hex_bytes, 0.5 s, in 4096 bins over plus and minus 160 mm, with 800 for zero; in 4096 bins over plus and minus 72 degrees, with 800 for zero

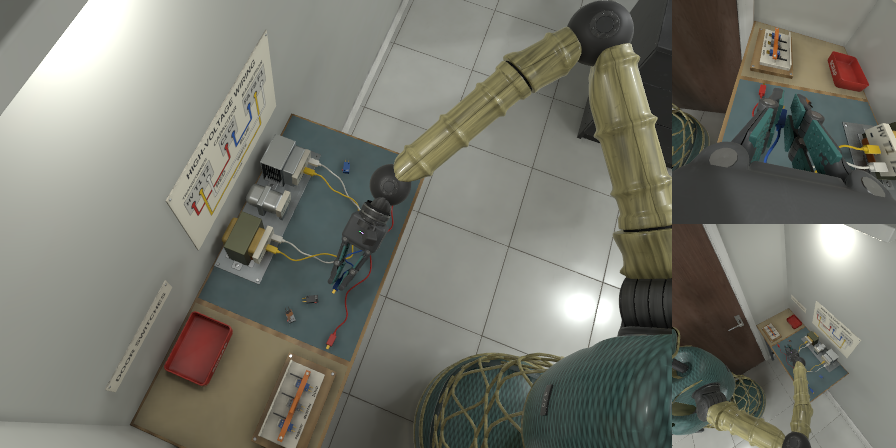R 47 1122 318, -43 54 -72, -86 0 51, 13. Camera 1229, 3 93 37, 100 -3 0

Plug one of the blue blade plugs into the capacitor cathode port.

97BA4A4A958D7B19BCFFF
